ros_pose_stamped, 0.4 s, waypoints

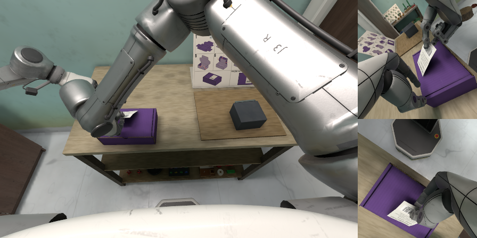R 478 204 965, 77 -4 -64, -64 3 -77, 0, tips 17 41 133, 18 53 134, 7 49 68, -11 46 60. L 555 324 966, 0 -5 -100, -6 100 -5, 11, tips 15 -31 135, 17 -70 135, 7 -47 80, -11 -44 71. Base. Head -3 56. Camera 127 1 1472, 55 -3 -83, -5 -100 0
right_pose: {position: {x: 0.4777, y: 0.2043, z: 0.9650}, orientation: {x: -0.624, y: 0.656, z: -0.307, w: 0.292}}
right_gripper: {position: 0.0000}
right_thumb: {thumb_x: 0.0171, thumb_y: 0.0412, thumb_z: 0.1334}
right_index: {index_x: 0.0184, index_y: 0.0529, index_z: 0.1344}
right_middle: {middle_x: 0.0066, middle_y: 0.0490, middle_z: 0.0677}
right_ring: {ring_x: -0.0107, ring_y: 0.0465, ring_z: 0.0599}
left_pose: {position: {x: 0.5552, y: 0.3241, z: 0.9656}, orientation: {x: 0.028, y: -0.999, z: 0.026, w: 0.001}}
left_gripper: {position: 0.0110}
left_thumb: {thumb_x: 0.0153, thumb_y: -0.0311, thumb_z: 0.1347}
left_index: {index_x: 0.0167, index_y: -0.0699, index_z: 0.1353}
left_middle: {middle_x: 0.0069, middle_y: -0.0468, middle_z: 0.0804}
left_ring: {ring_x: -0.0108, ring_y: -0.0436, ring_z: 0.0711}
base: {forward: 0.0000, left: 0.0000, turn_left: 0.000}
head: {pan: -0.050, tilt: 0.982}

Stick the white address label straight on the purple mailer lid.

right_pose: {position: {x: 0.4727, y: 0.2045, z: 0.9350}, orientation: {x: -0.630, y: 0.650, z: -0.304, w: 0.297}}
right_gripper: {position: 0.0006}
right_thumb: {thumb_x: 0.0151, thumb_y: 0.0534, thumb_z: 0.1295}
right_index: {index_x: 0.0204, index_y: 0.0428, index_z: 0.1305}
right_middle: {middle_x: 0.0066, middle_y: 0.0476, middle_z: 0.0686}
right_ring: {ring_x: -0.0107, ring_y: 0.0457, ring_z: 0.0605}
left_pose: {position: {x: 0.5522, y: 0.2642, z: 0.9556}, orientation: {x: 0.025, y: -0.999, z: 0.026, w: 0.001}}
left_gripper: {position: 0.0109}
left_thumb: {thumb_x: 0.0154, thumb_y: -0.0311, thumb_z: 0.1348}
left_index: {index_x: 0.0166, index_y: -0.0702, index_z: 0.1353}
left_middle: {middle_x: 0.0067, middle_y: -0.0468, middle_z: 0.0806}
left_ring: {ring_x: -0.0108, ring_y: -0.0434, ring_z: 0.0709}
base: {forward: -0.0002, left: 0.0006, turn_left: -0.001}
head: {pan: -0.052, tilt: 0.980}
